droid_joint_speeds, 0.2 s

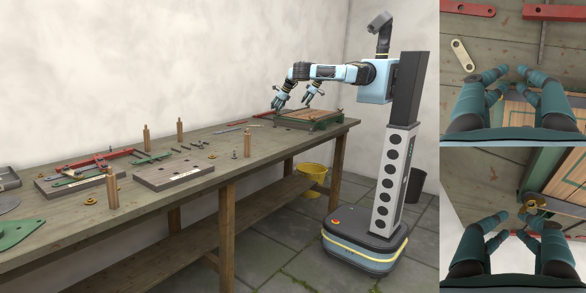R joints 86 49 -92 94 -107 61 120, 603 -199 922, 43 15 -89, -32 95 0, 14, tips 18 -14 131, 19 16 132, -19 14 131, -19 -14 131. L joints 95 42 -104 97 -114 67 -21, 595 186 923, 46 6 -89, 12 -99 0, 11, tips 19 14 131, 19 -14 131, -19 -15 131, -19 14 131. Torso joints 677. Base. Camera -524 1778 1262, 69 -66 -30, -70 -72 0

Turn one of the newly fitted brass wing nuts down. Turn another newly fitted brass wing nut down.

[-0.02, 0.36, 0.00, 0.51, -0.11, 0.03, 0.17, 0.89, 0.000, 0.000, 0.000, 0.000, 0.000, 0.000, 0.000, 0.000, 0.000, 0.000, 0.000, 0.000, 0.03, 0.20, -0.03, 0.50, -0.14, 0.13, 0.28, 0.90, 0.000, 0.000, 0.000, 0.000, 0.000, 0.000, 0.000, 0.000, 0.000, 0.000, 0.000, 0.000, 0.000, 0.000, 0.000, 0.00]
